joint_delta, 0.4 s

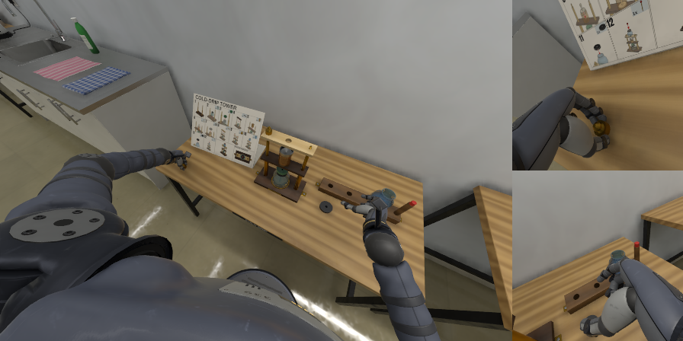R joints -8 27 -19 126 -14 -60 105, 498 -201 912, 60 48 -64, 62 -78 0, 46, tips 15 5 124, 15 88 126, 6 44 74, -10 40 66, -22 39 60. L joints 44 58 -86 47 62 -15 47, 526 609 716, 1 0 -100, -87 -49 -1, 21, tips 15 -26 125, 24 -61 126, 6 -63 126, -9 -40 66, -21 -39 59. Torso joints 751. Base. Camera 119 26 1453, 56 21 -80, 35 -94 0

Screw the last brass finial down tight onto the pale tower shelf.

R500500500500500500500499t500500500i501500500m500500499r500500500l500500500 L500500500500500500500484t502487497i499503498m500505497r500500496l501500497 B500500500
